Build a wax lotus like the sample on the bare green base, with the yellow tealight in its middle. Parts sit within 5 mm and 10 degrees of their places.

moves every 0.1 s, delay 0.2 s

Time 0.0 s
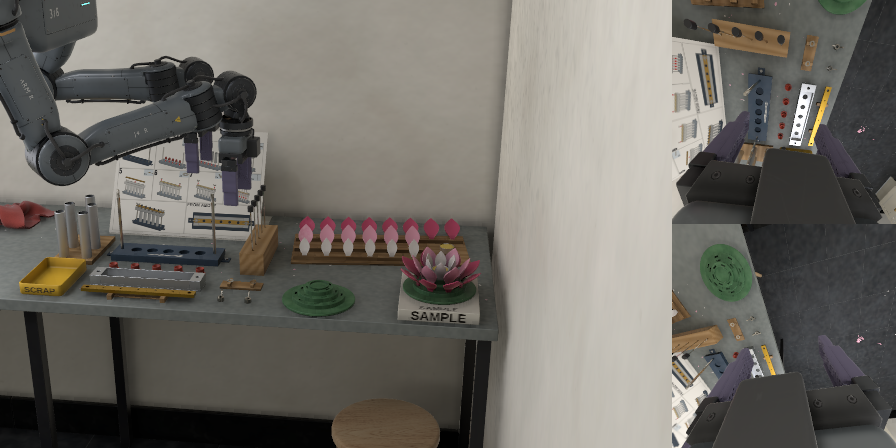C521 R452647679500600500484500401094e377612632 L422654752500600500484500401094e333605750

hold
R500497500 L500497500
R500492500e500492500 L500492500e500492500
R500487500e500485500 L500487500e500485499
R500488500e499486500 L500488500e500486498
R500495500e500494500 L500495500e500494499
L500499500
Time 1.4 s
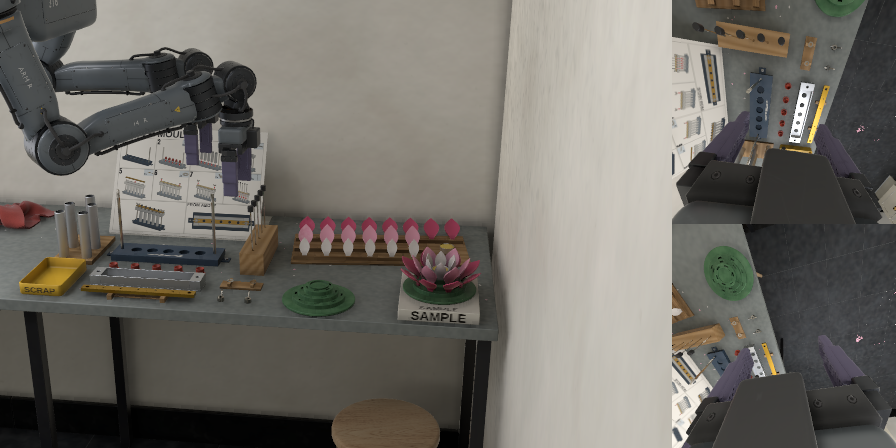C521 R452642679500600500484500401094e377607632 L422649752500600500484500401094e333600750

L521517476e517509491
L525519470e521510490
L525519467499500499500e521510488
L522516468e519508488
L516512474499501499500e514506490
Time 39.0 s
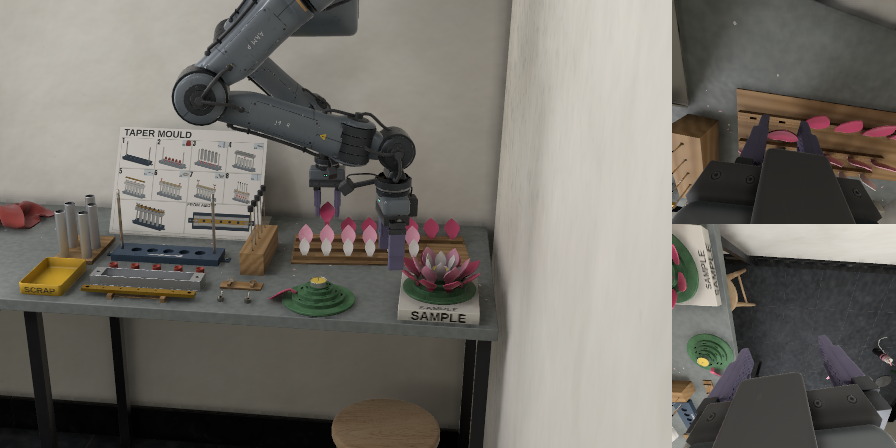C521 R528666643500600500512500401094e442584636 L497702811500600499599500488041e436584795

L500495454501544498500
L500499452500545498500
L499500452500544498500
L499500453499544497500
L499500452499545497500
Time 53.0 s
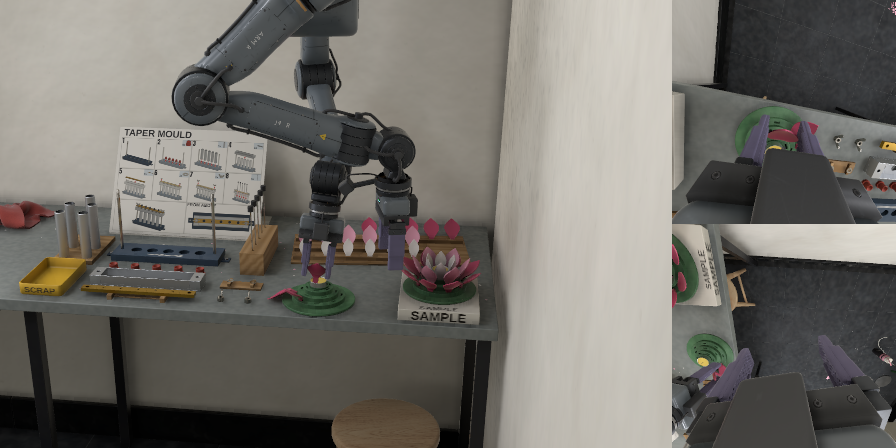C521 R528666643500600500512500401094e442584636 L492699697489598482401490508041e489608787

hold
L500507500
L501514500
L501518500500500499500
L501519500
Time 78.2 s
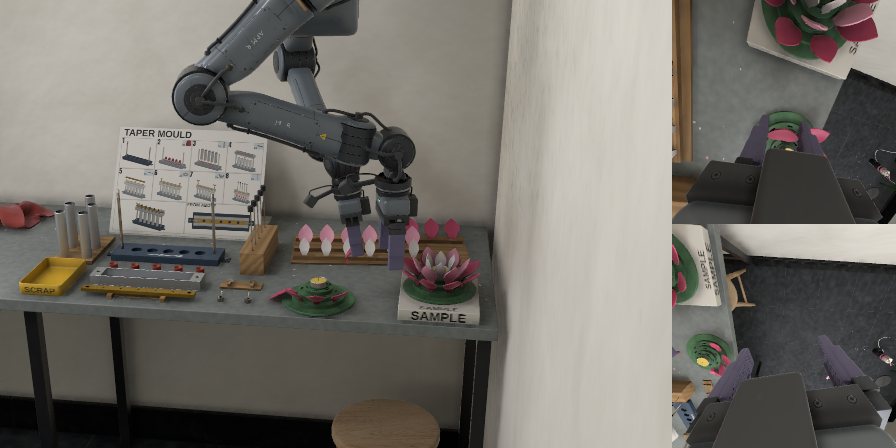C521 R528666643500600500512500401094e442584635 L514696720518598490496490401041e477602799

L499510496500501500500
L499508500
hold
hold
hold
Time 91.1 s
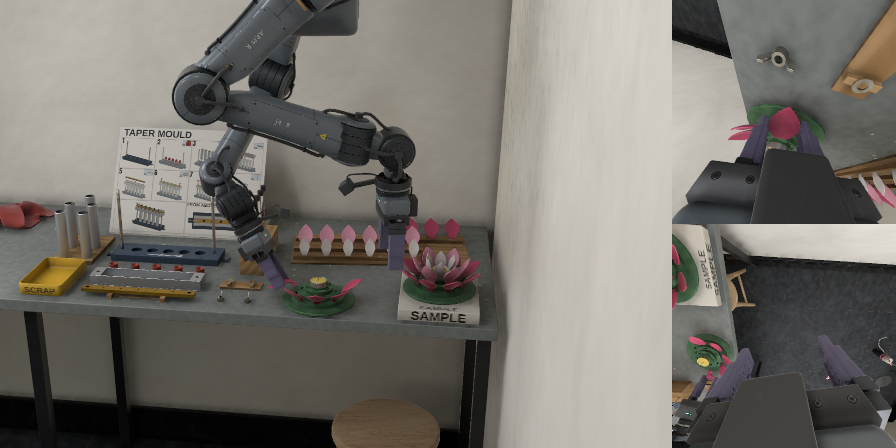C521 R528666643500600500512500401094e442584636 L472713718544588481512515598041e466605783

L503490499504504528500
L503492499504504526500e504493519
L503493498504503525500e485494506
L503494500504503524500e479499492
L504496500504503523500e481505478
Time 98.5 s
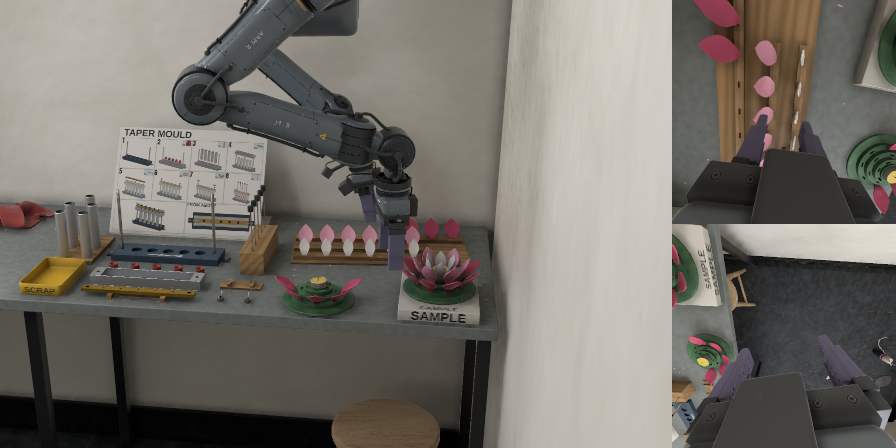C521 R528666643500600500512500401094e442584636 L529697787521598495505494400046e449591800

L527509530493453509500
L527509528495453509500
L526508525496452510500
L523507523498453510500
L521505520500460509500
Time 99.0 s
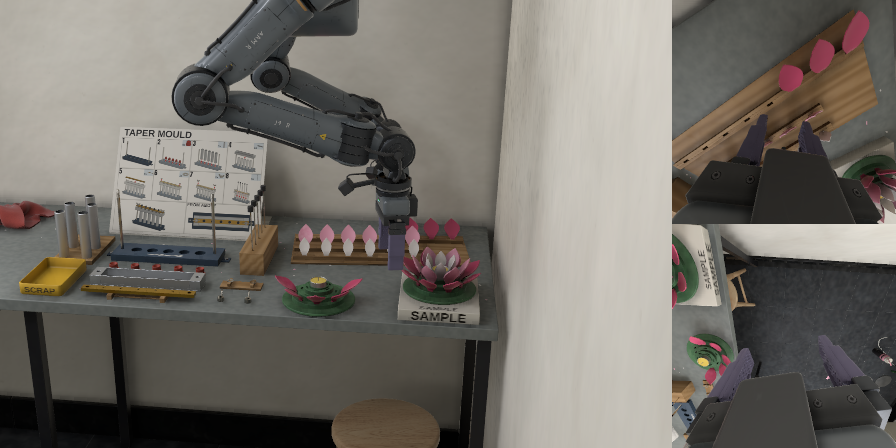C521 R528666643500600500512500401094e442584635 L544702804510599495582489444046e468606785

L517503518502469507500
L510501512502482504500
hold
hold
hold
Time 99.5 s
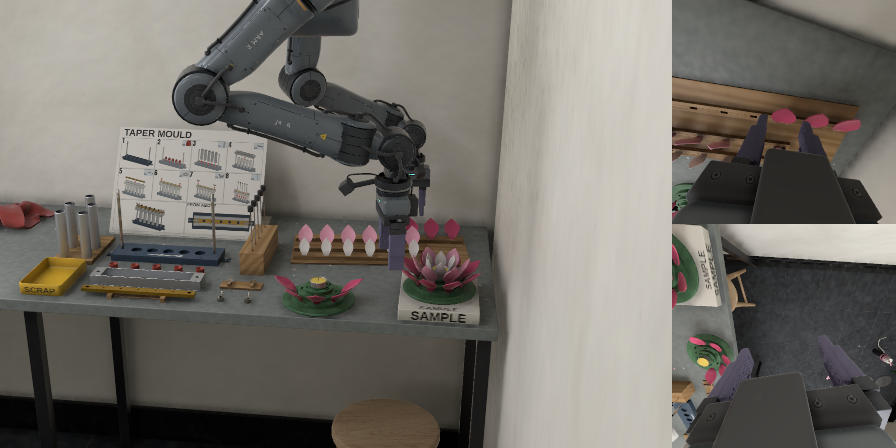C521 R528666643500600500512500401094e442584636 L553704812500600498600500498046e482609780

hold
hold
L501500501
hold
hold
hold
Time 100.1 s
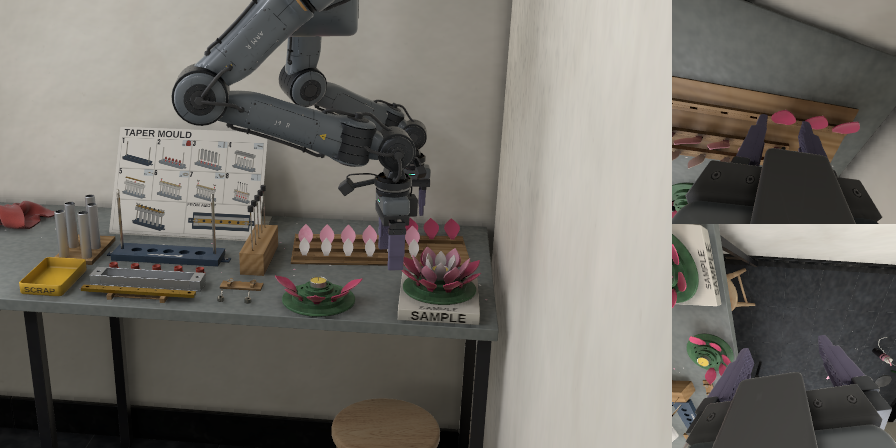C521 R528666643500600500512500401094e442584636 L553704812500600498600500498046e482609780

L500510500
L500519499
L500522499
L500521499
L499516500
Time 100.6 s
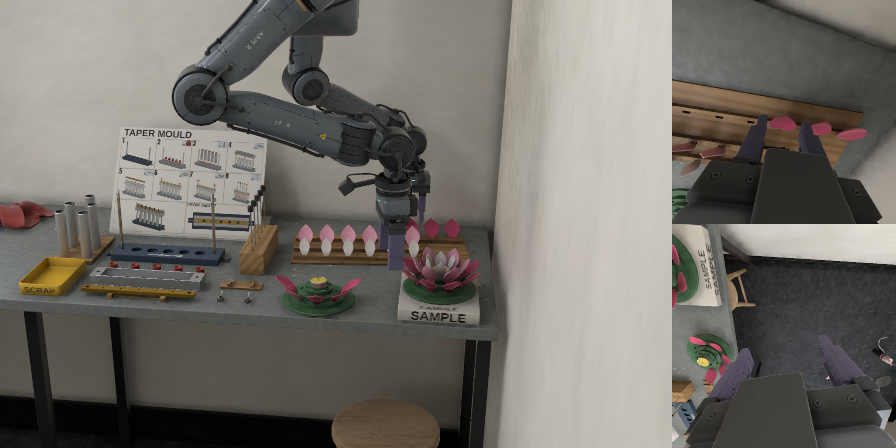C521 R528666643500600500512500401094e442584636 L553711812500600498600500498046e484609782

L499510500
L500505500
hold
hold
hold
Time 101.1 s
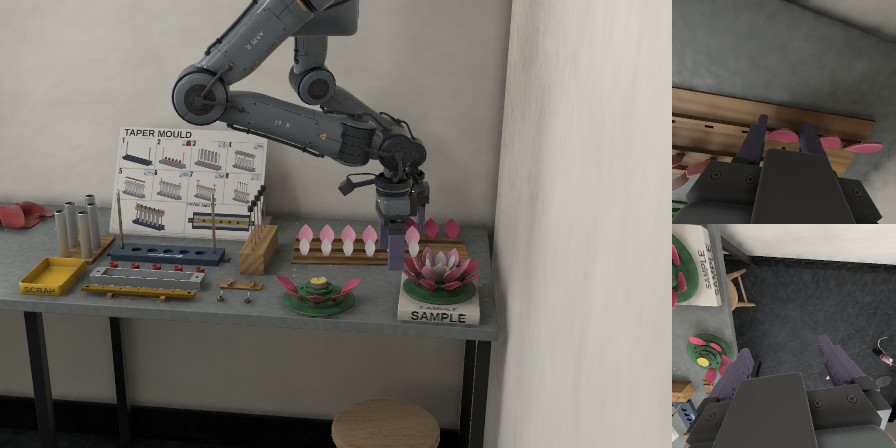C521 R528666643500600500512500401094e442584636 L553716812500600498600500498046e487608784

hold
hold
L500501499
hold
L500500499
hold
hold
L500500500500500500491
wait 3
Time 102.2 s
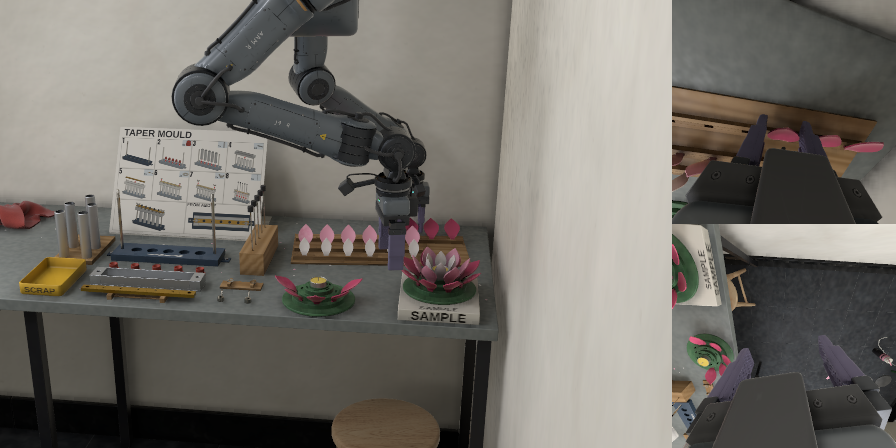C521 R528666643500600500512500401094e442584636 L553716811500600498600500498043e487608783

L500499500
L500491500
L500482500
L500472500
L499465498e484501491
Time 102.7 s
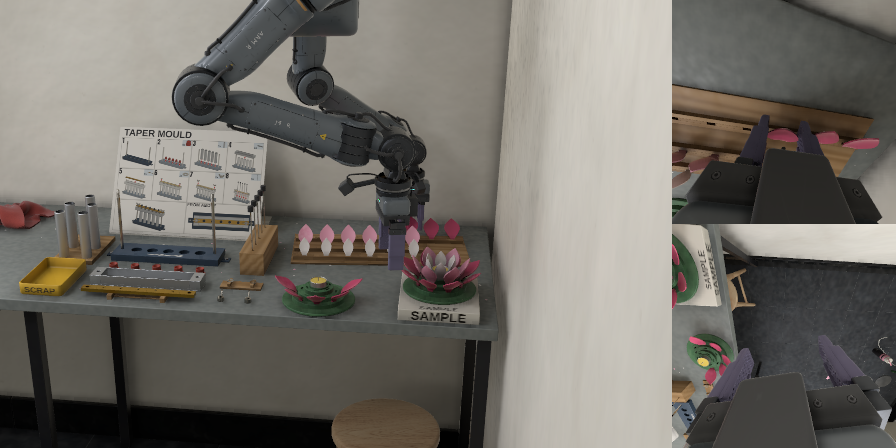C521 R528666643500600500512500401094e442584636 L553712811500600498600500498041e485609782

L492465486500502500500
L484470473501505500500
L477483462501508499500
L474495456501511499500
L472500454502514499500
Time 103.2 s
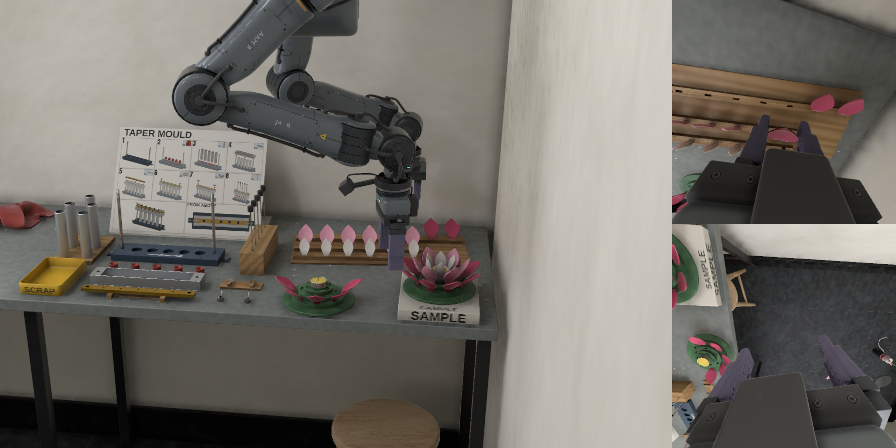C521 R528666643500600500512500401094e442584636 L547696801501600500600499491041e470608773

L473500454502516498500
L473500453502518497500e465479527
L474500452503519496500e473478537
L474500453503520495500e484480540
L475500451502520495500e495484538
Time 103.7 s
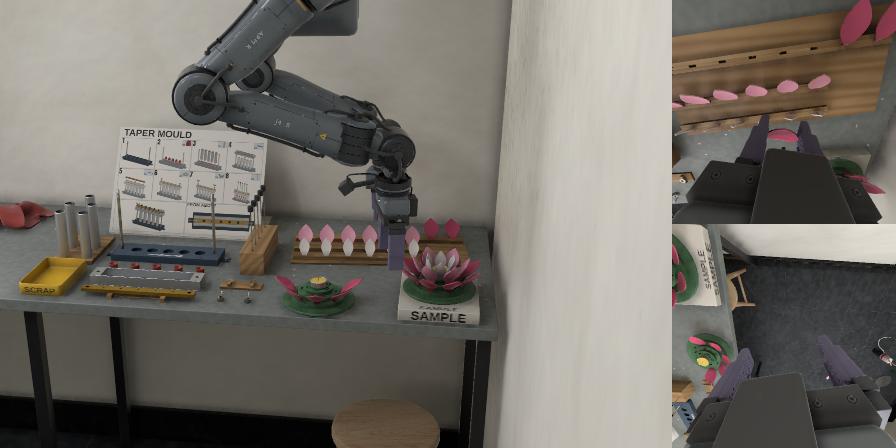C521 R528666643500600500512500401094e442584636 L531696773507600505590496457041e450599784

L475500451502518495500
L476500451502516495500
L476500452502513496500
L476500453502511496500
L478500457502508497500
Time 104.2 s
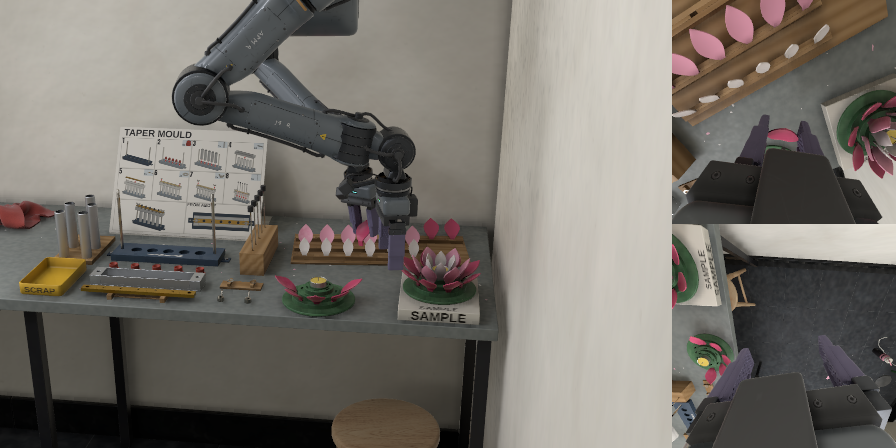C521 R528666643500600500512500401094e442584636 L517696747517598505572491431041e452595797

L480500462501506498500e509511485
L484500467501505499500e507509485
L487502475501504499500e504508485
L492507485
L497511495
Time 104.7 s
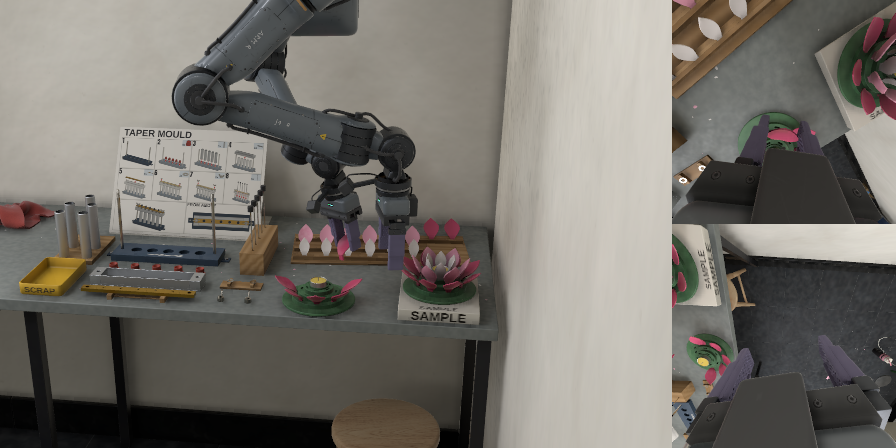C521 R528666643500600500512500401094e442584635 L509696730521598505564490424041e456600790

L500508500
hold
hold
hold
hold
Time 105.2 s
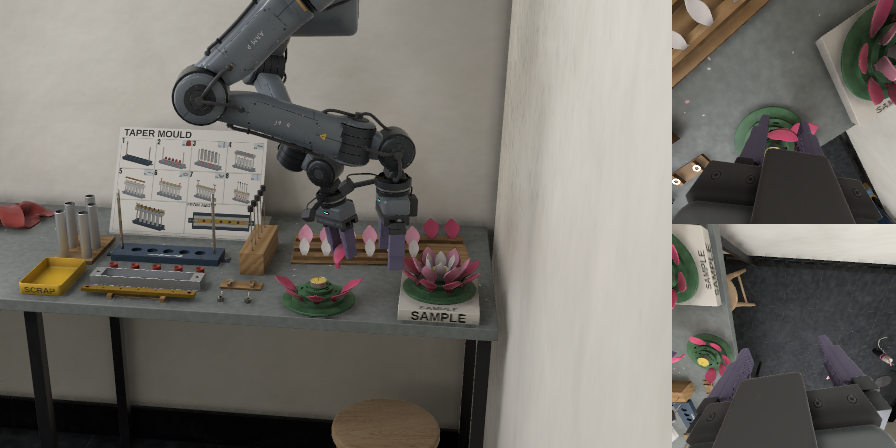C521 R528666643500600500512500401094e442584636 L508700729521598505564490424041e456601788

hold
hold
L501500500
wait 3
L499507501
L498514501499500501500
L498518500
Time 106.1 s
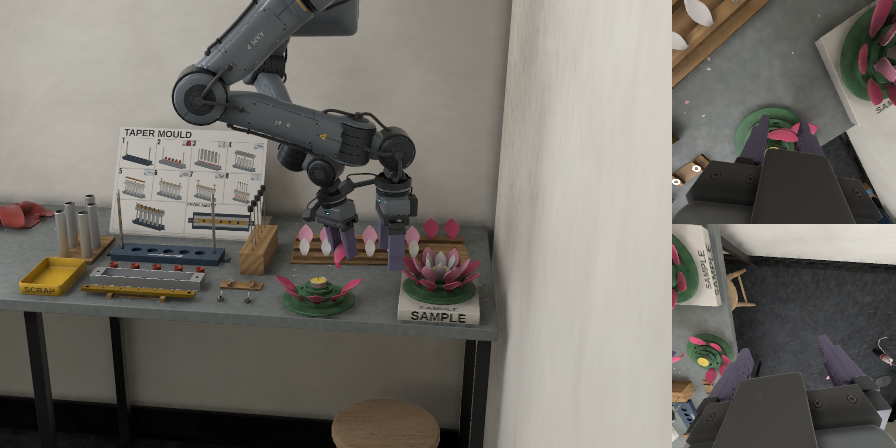C521 R528666643500600500512500401094e442584636 L508701729521598505564490424041e457601787

L499519500500500501500
L500517500
L500513501
L500509501
L500506500
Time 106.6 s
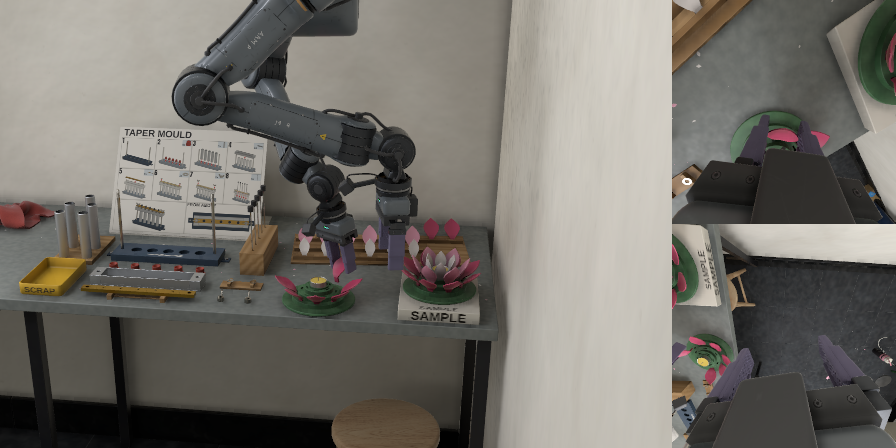C521 R528666643500600500512500401094e442584636 L508710729519598505565491424041e457602784

L500504499
L499503500
L498501501
L498500501
L498501501
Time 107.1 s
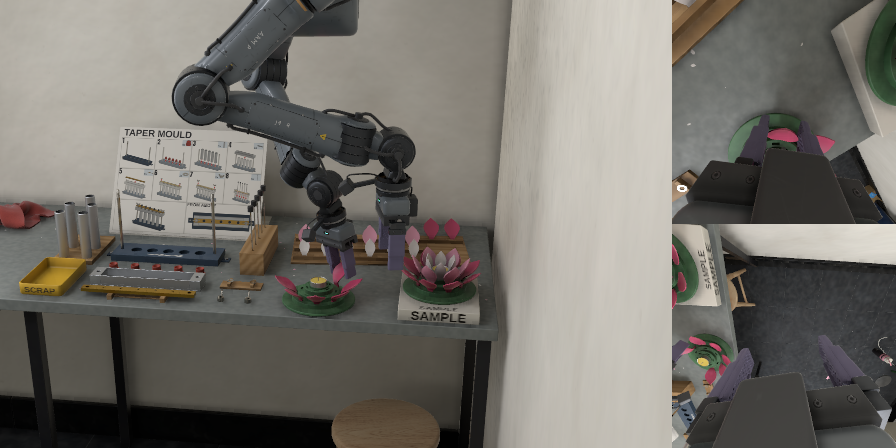C521 R528666643500600500512500401094e442584636 L507712729519598505564491424041e457602783

L498501500500500501500
L500502500500500505500
L502504500499500509500
L503505501499500511500
L504505500499500511500
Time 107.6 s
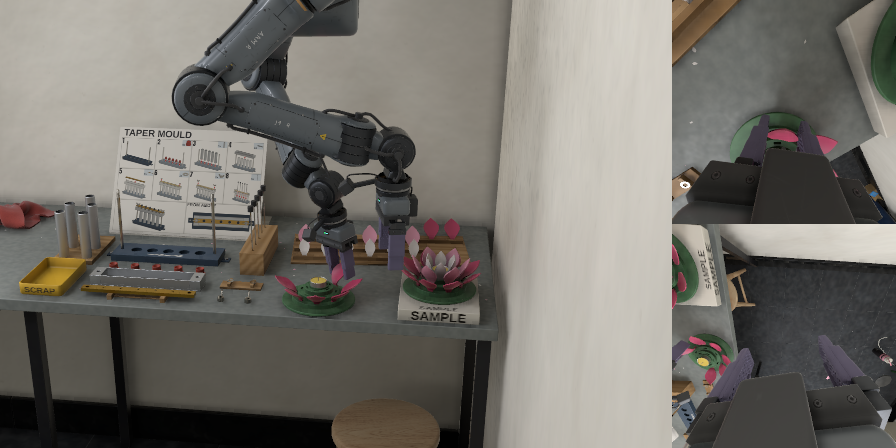C521 R528666643500600500512500401094e442584636 L507713729513599504565495424041e458603782

L503505500499500508500
L501503500498500504500
L500502500
hold
hold
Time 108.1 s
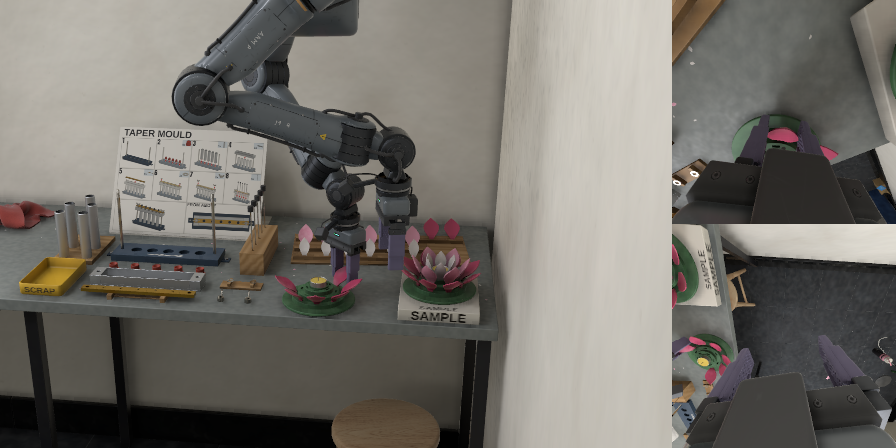C521 R528666643500600500512500401094e442584636 L508715729500600502565501424041e459604779

hold
L500500500500500500510
L500500500500500500505
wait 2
L500495500
L500486500e498497509
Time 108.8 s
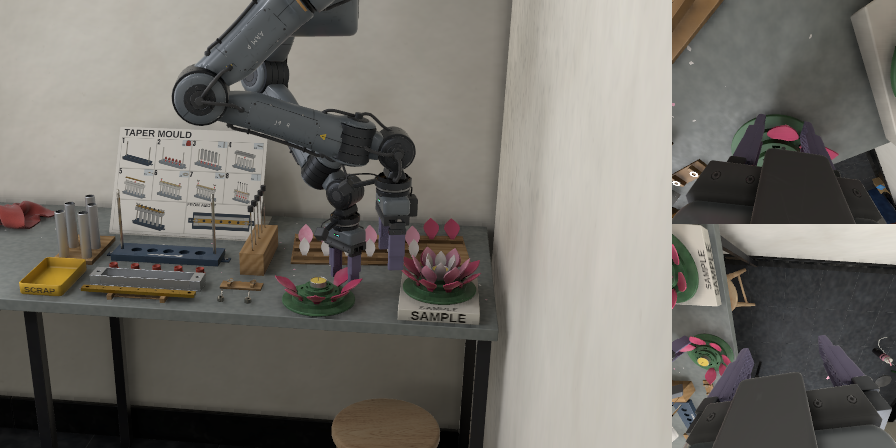C521 R528666643500600500512500401094e442584636 L508715729501600502565501424051e459604779

L501475501e496495515
L503466504e493492518
L509467513500499501500e491491517
L520476528500498501500
L530487539500496500500
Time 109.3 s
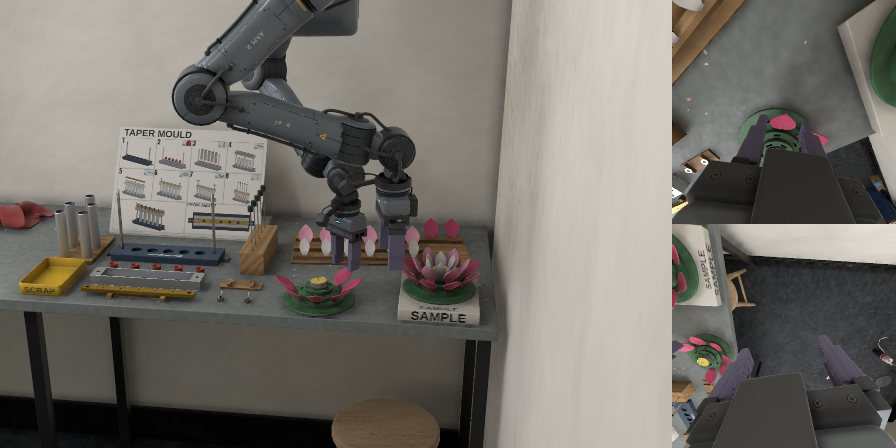C521 R528666643500600500512500401094e442584636 L509703730501600502565501424046e456600786

L532495544500494500500
L532499545500492500500
L533500545500490500500
L533500545500487500500
L533500545499485500500
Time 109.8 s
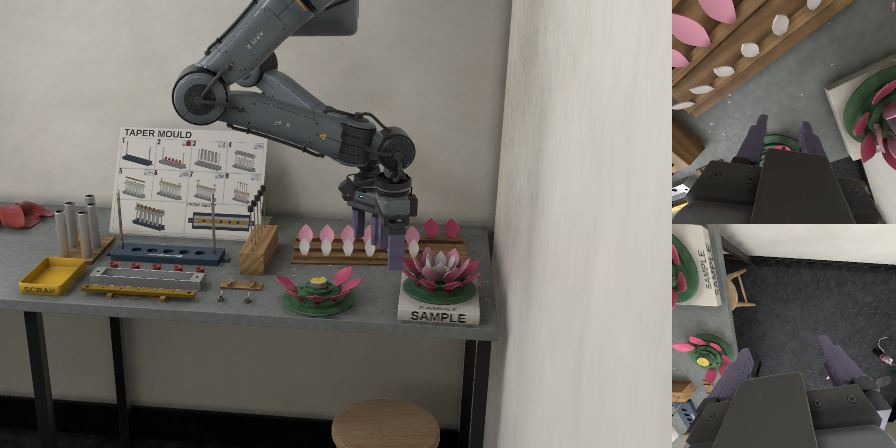C521 R528666643500600500512500401094e442584636 L525698753500600501573501432046e451600780

L532500545499482500500
L532500546500480500500
L532500546500479500500
L532500545500480500500
L532500544500482500500
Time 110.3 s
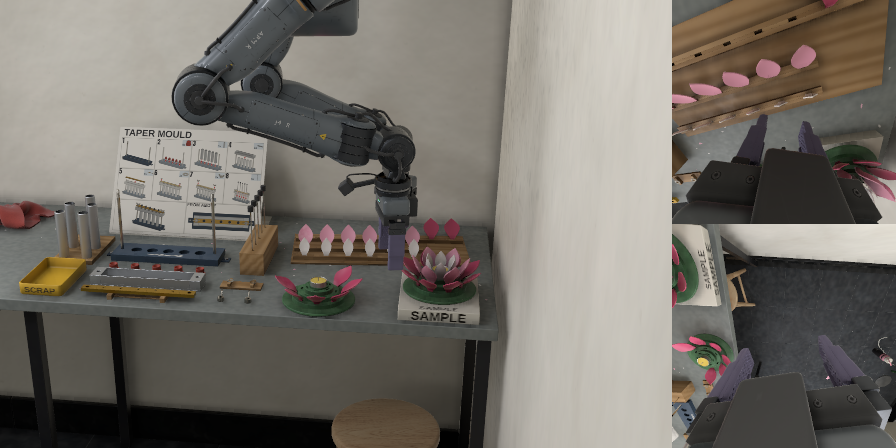C521 R528666643500600500512500401094e442584636 L543698777500600499591500459046e463607766

L532500545500484500500
L531500543500486500500
L527501539500488500500
L523503534501491500500
L518507527501495500500
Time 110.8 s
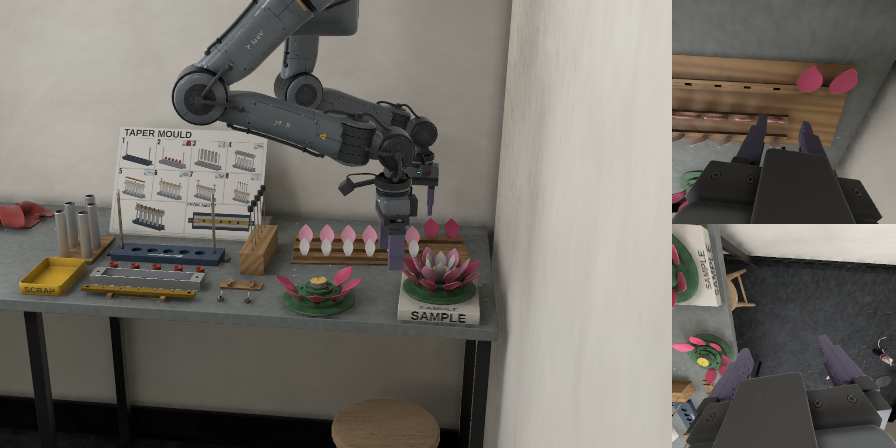C521 R528666643500600500512500401094e442584636 L560698801500600498599500490046e486611768

L512511518500497500500
L506513508
L501510502e504499509
L500505500
hold
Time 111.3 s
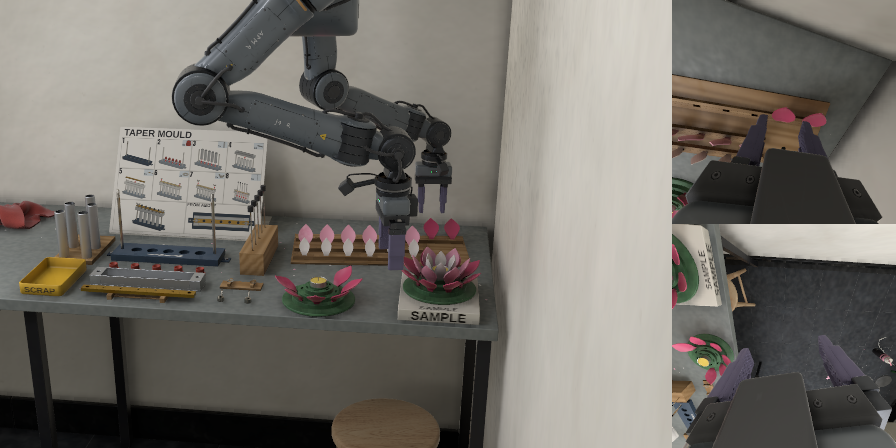C521 R528666643500600500512500401094e442584636 L567704811500600498600500498046e495610775

hold
hold
hold
L500509499
L500519499
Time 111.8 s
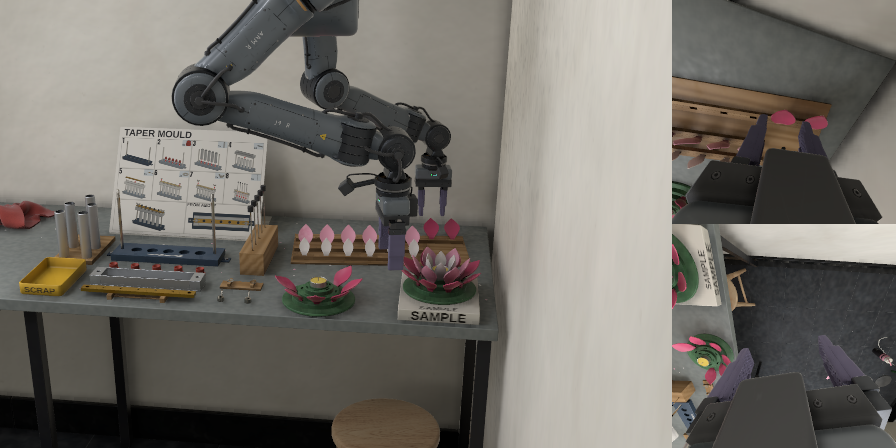C521 R528666643500600500512500401094e442584636 L567704812500600498600500498046e495610776

L500522499
L500520500
L500516499
L500511499
L500506500
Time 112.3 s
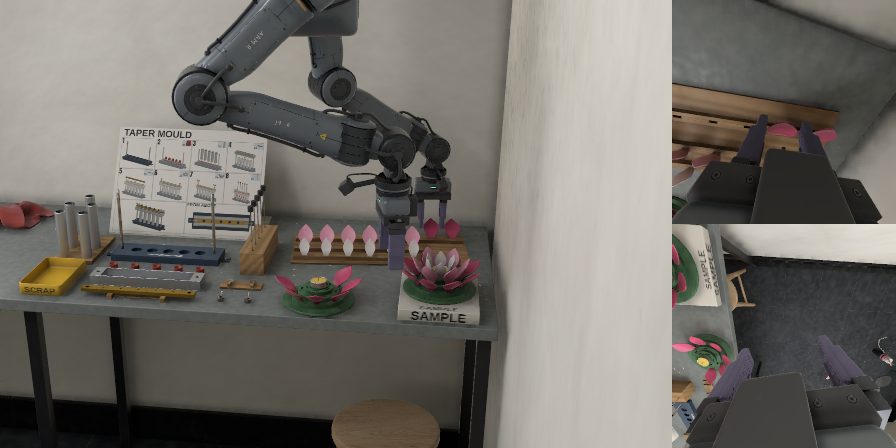C521 R528666643500600500512500401094e442584636 L567715811500600498600500497046e500609779

hold
hold
hold
L499500500500499500491
hold
L500500500
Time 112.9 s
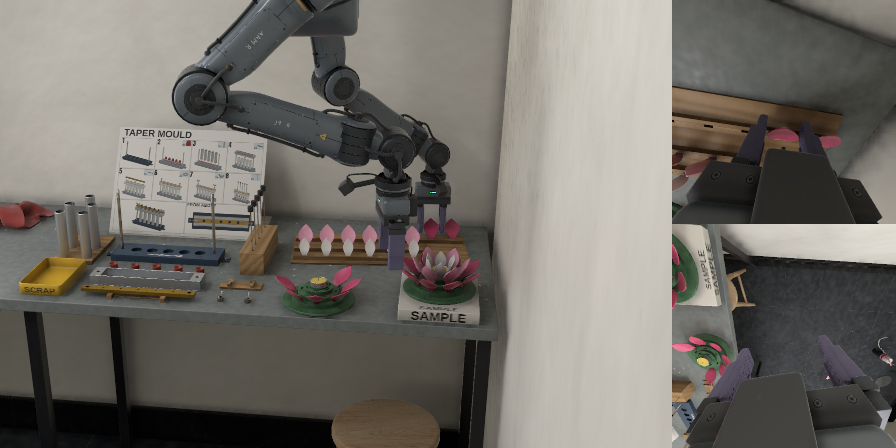C521 R528666643500600500512500401094e442584636 L567716811500600498600500498046e501609779

hold
hold
hold
L500495500
L500487500
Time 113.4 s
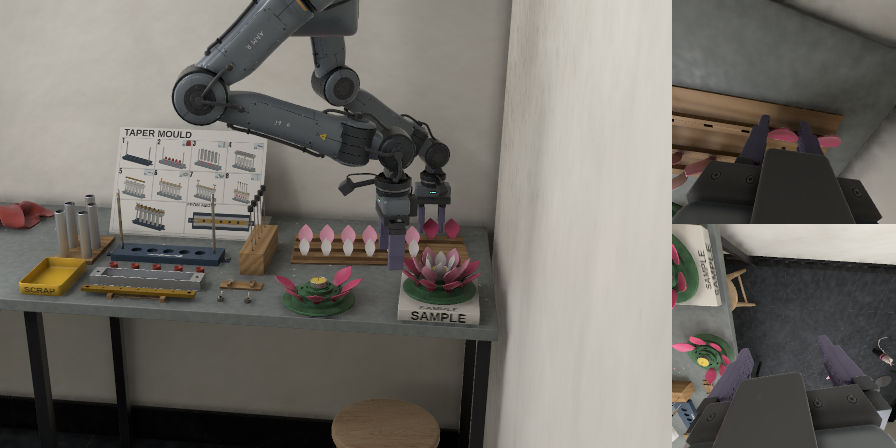C521 R528666643500600500512500401094e442584636 L567716811500600498600500498041e501609779

L500478500
L500468499
L494464494500501500500
L483466485501502499500
L471477475501503499500
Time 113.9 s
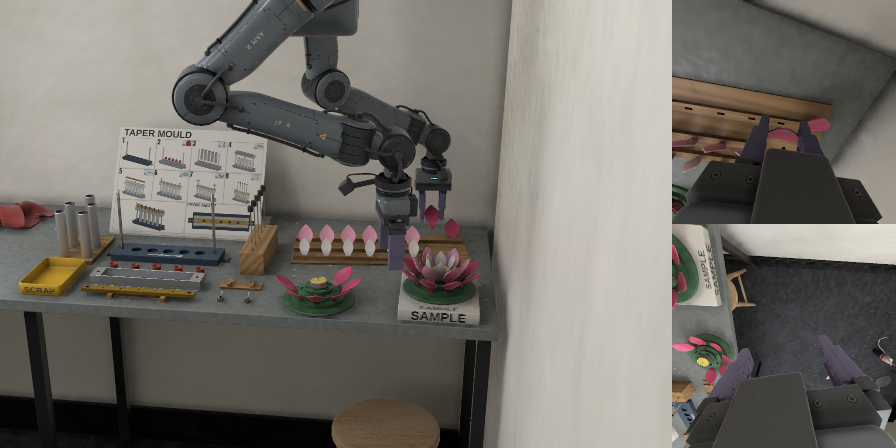C521 R528666643500600500512500401094e442584636 L566702810500600498600500498041e493610774

L463490468502504499500
L460498465502505498500
L459500464502506497500e445488492
L459501464503505496500e445484500
L460501465504504496500
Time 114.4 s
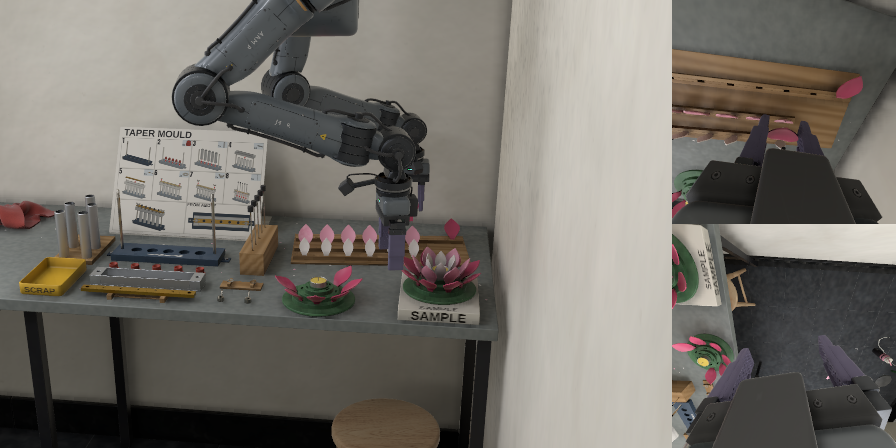C521 R528666643500600500512500401094e442584636 L545696792505600503599495489041e466608764

L462500464504503497500
L463500463504503497500
L464500462504501497500
L464500460503499497500
L465500459503498498500e483487509
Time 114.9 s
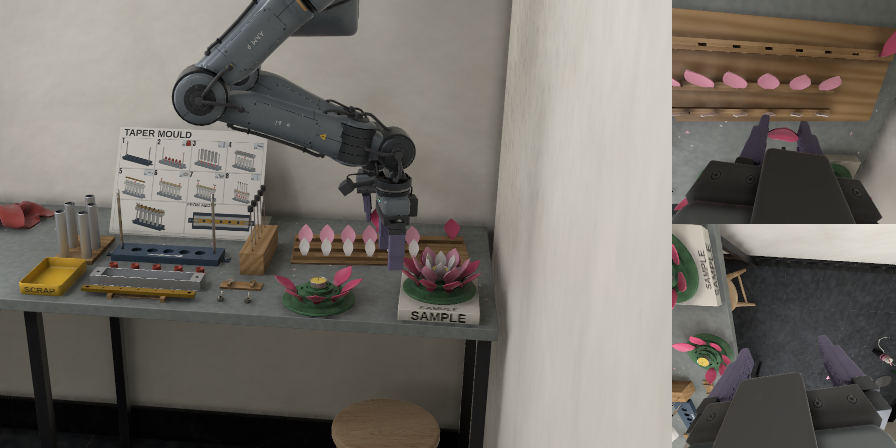C521 R528666643500600500512500401094e442584636 L526696774511599510598491484041e442596770

L466500459503497499500e489491503
L467500459503497500500
L467500459503496500500
L469500461502496500500
L472500464501496501500
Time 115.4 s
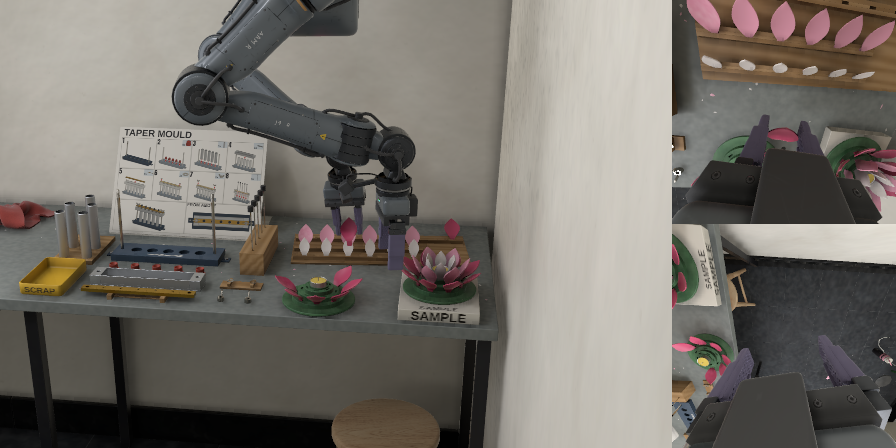C521 R528666643500600500512500401094e442584636 L507696751512598516599489489041e435591768

L476501470501497501500
L479502475501499500500e497497487
L485505484
L493509493
L499509498
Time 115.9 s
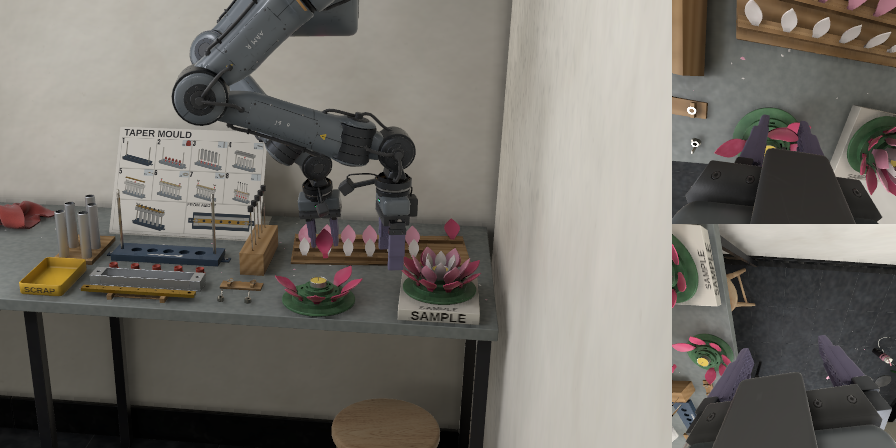C521 R528666643500600500512500401094e442584636 L495697736511598518599490492041e432589760

L500505500
hold
hold
L500507500
L499515500501500500500
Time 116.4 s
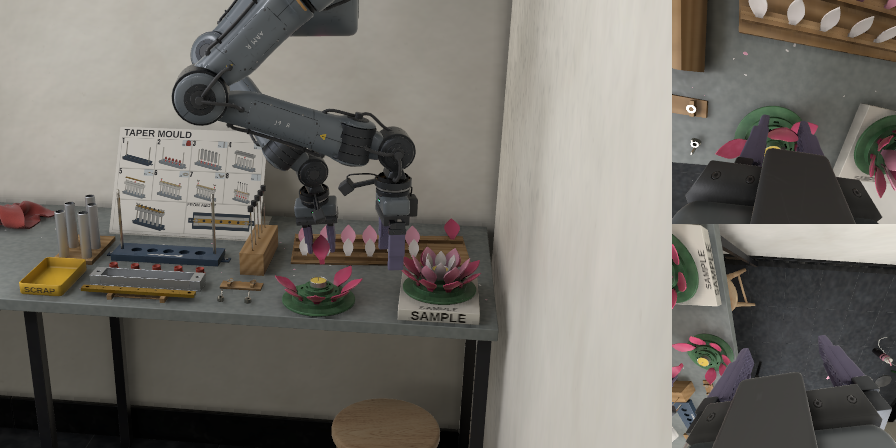C521 R528666643500600500512500401094e442584636 L494699735511598518599490492041e433590759

L498518500
L498519499
L499517500
L500513500
L500509500
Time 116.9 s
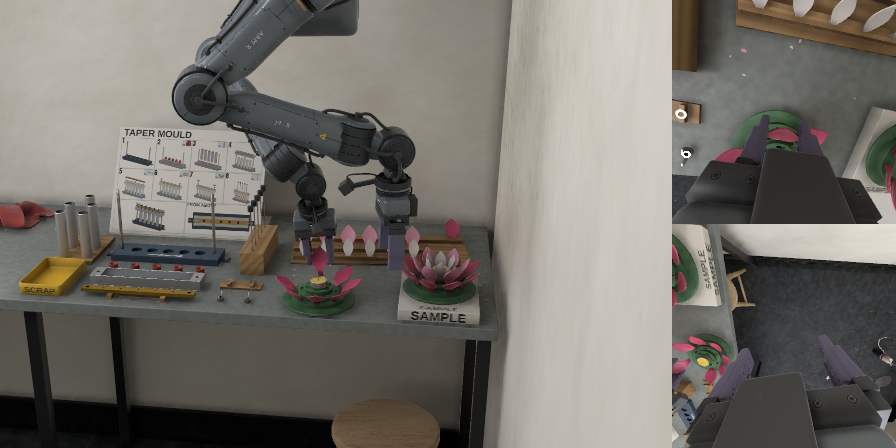C521 R528666643500600500512500401094e442584636 L494709735511598519599490492041e437593757

L500506500
L500504500
L500503500
L499502499
L498501498
